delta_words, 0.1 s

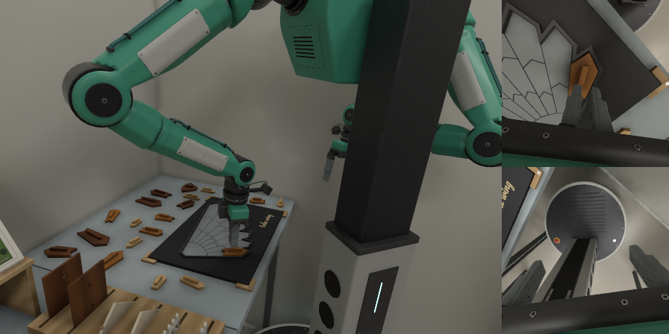R 322 382 996, -13 99 -8, 86 16 48, 110. L -15 498 767, 0 100 0, 26 0 -97, 11. Base. Camera 561, 2 34 94, 100 -7 0

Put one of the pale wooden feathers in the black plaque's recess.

R right 0 L left 33 up 1 near 21 ccw 12 open 8 B500500500
